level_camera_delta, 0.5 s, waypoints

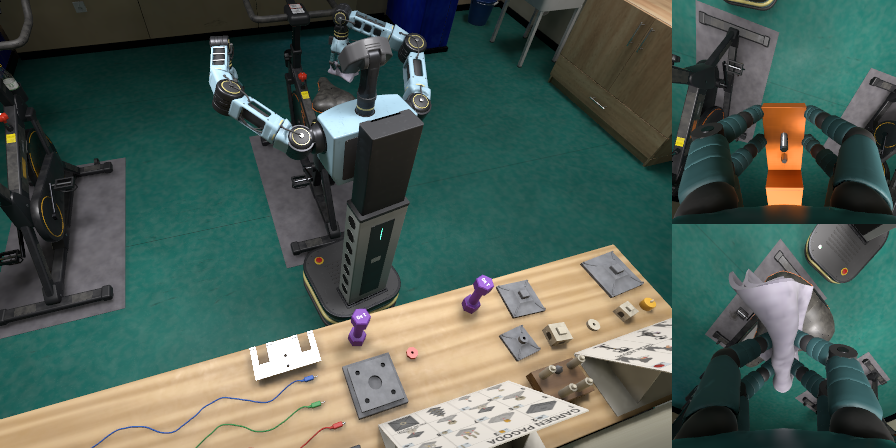R 54 924 1607, 0 100 0, -44 0 -90, 6, tips 17 -12 130, 19 11 130, -19 9 131, -19 -13 131. L -397 983 1443, 1 100 0, -82 1 -58, 38, tips 19 27 130, 19 -27 131, -19 -27 131, -19 28 131. Base. Camera 1206, 3 78 62, 100 -4 0

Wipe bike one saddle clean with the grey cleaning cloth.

R500500500500501500494t502523487i500466478m500466477r500534478 L500499500501500500485t500482495i500533486m500533486r500465485 B500499496
